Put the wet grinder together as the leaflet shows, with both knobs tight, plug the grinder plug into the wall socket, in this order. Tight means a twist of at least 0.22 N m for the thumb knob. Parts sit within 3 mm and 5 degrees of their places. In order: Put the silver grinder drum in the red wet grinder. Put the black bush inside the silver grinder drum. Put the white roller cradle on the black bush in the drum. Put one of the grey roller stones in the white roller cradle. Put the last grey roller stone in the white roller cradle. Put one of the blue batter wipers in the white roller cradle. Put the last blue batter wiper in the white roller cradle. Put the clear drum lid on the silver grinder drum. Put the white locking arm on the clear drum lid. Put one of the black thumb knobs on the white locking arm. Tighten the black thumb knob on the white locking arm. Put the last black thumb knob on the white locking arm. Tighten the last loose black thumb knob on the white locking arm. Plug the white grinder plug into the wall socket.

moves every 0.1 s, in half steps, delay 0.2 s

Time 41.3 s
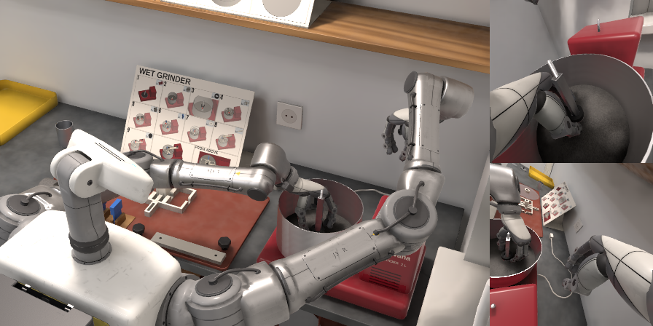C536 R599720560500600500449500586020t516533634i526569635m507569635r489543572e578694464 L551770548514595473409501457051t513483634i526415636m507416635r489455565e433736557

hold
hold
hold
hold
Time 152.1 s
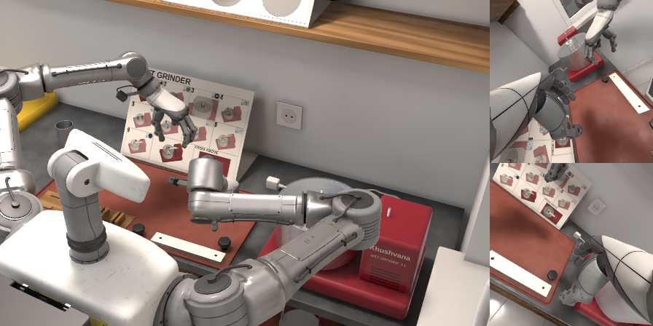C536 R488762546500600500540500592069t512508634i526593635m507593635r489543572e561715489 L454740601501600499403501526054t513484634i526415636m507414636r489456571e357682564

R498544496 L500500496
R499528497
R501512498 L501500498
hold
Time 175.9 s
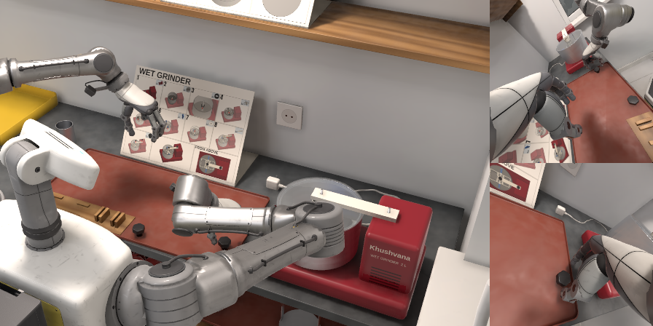C536 R491786556500600499580500559034t513516634i516585636m506547580r489544572e544723491 L432740609500600499403501525054t513484634i526415636m507414636r489456571e335683571

Rt501502500i500494500
Rt501503500i500494500
Rt501504500i500494500
Rt501504500i500494500
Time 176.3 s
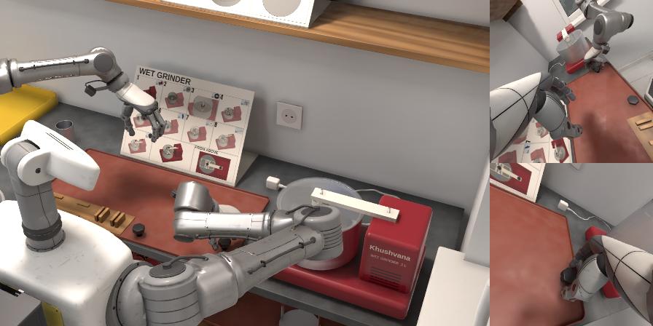C536 R491791556500600499581501559030t513517634i517580636m506547580r489544572e543725492 L432740609500600499403501525054t513484634i526415636m507414636r489456571e335683571

Rt501505500i500494500
Rt501505500i500494500
Rt501505500i500494500
Rt500502500i500496499
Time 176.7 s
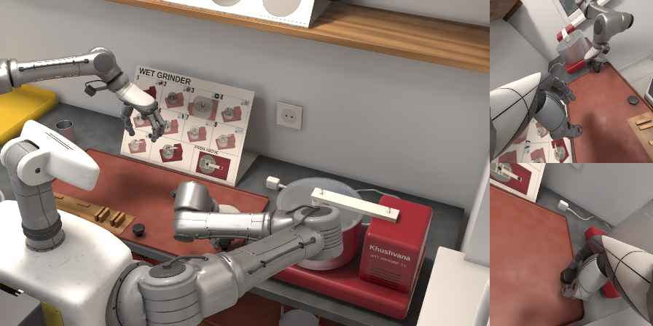C536 R491791556500600499581501559022t514522634i517573636m506547580r489544572e543725491 L432740609500600499403501525054t513484634i526415636m507414636r489456571e335683571

Rt501507498i501491497m500500498r500500498
Rt501513497i502486495m500500496r500500497
Rt501516497i502486496r500500497
Rt501516497m500500497r500500497
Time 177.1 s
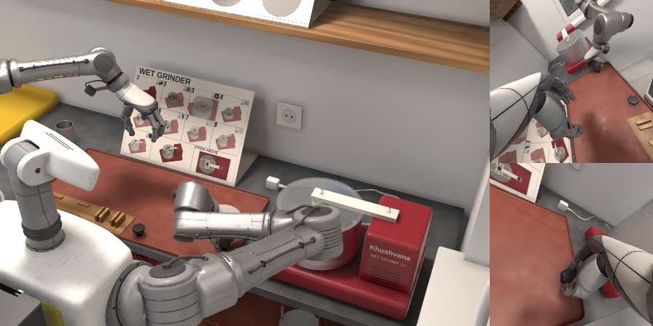C536 R491791556500600499581501559019t514523634i517570636m506547580r489544571e543725491 L432740609500600499403501525054t513484634i526415636m507414636r489456571e335683571

Rt501516497m500500497r500500497
Rt501515497i502486496m500500497r500500497
Rt501515497m500500497r500500497
Rt501515497m500500497r500501497
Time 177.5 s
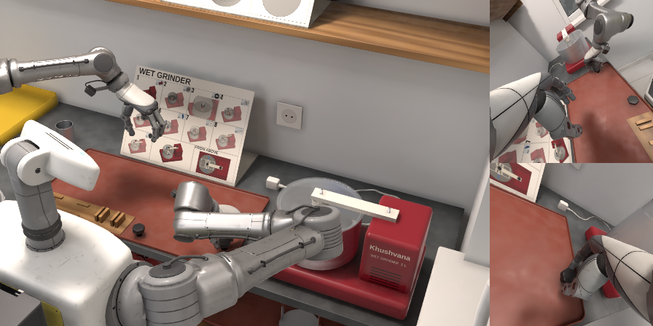C536 R491791556500600499581501559018t514524634i517570636m507547576r489544567e543725491 L432740609500600499403501525054t513484634i526415636m507414636r489456571e335683571

R499492497t501515497m500500497r500501497
R499484497t501515497m500500497r500501497
R502468497t501515497m500500497
R504450498t501515497m500501497r500501498
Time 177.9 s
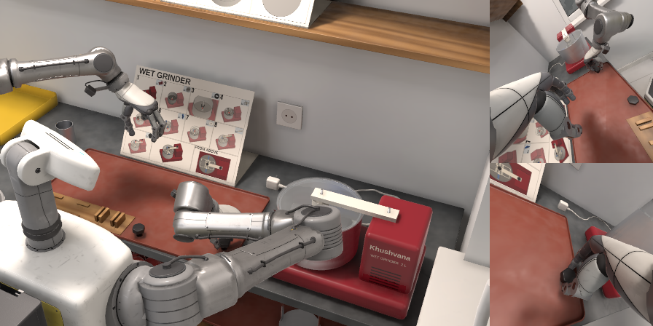C536 R491790556500600499581501559018t514524634i517570636m507547572r489545563e543725492 L432740609500600499403501525054t513484634i526415636m507414636r489456571e335683571

R507428500500496500500t501515497
R514412504498492499500t501515497r500502499e514438493
R525398509498488499500t501515497e522422481
R536388514500484500500t501515497
